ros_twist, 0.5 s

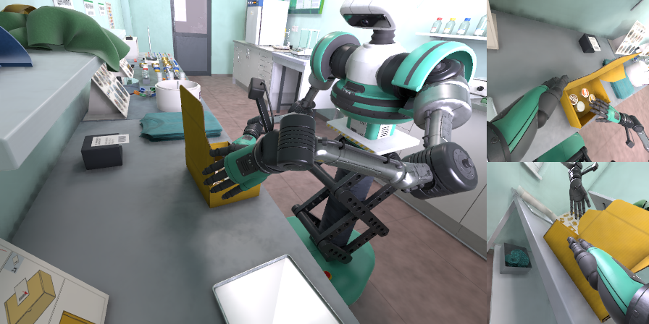R 472 -33 781, 33 39 -86, 53 68 51, 30, tips 56 104 75, 26 145 95, 4 153 102, -18 145 98, -40 123 85. L 553 219 977, -49 -76 -43, -82 24 51, 30, tips 55 -104 75, 26 -144 96, 4 -153 102, -18 -145 97, -40 -123 85. Base. Camera 733 662 1244, -31 -81 -50, -95 32 7

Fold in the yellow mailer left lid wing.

right_twist: {linear: {x: 0.000, y: 0.000, z: 0.000}, angular: {x: 0.00, y: 0.00, z: 0.00}}
right_gripper: {position: 0.028}
right_thumb: {thumb_x: 0.000, thumb_y: 0.000, thumb_z: 0.000}
right_index: {index_x: 0.001, index_y: -0.003, index_z: 0.003}
right_middle: {middle_x: 0.000, middle_y: 0.000, middle_z: 0.000}
right_ring: {ring_x: 0.000, ring_y: 0.000, ring_z: 0.000}
right_little: {little_x: 0.000, little_y: 0.000, little_z: 0.000}
left_twist: {linear: {x: 0.001, y: -0.039, z: -0.003}, angular: {x: 0.01, y: 0.00, z: -0.01}}
left_gripper: {position: 0.030}
left_thumb: {thumb_x: 0.000, thumb_y: 0.000, thumb_z: 0.000}
left_index: {index_x: 0.000, index_y: 0.000, index_z: 0.000}
left_middle: {middle_x: 0.000, middle_y: 0.000, middle_z: 0.000}
left_ring: {ring_x: 0.000, ring_y: 0.000, ring_z: 0.000}
left_little: {little_x: 0.000, little_y: 0.000, little_z: 0.000}
cmd_vel: {linear: {x: 0.000, y: 0.000}, angular: {z: 0.000}}
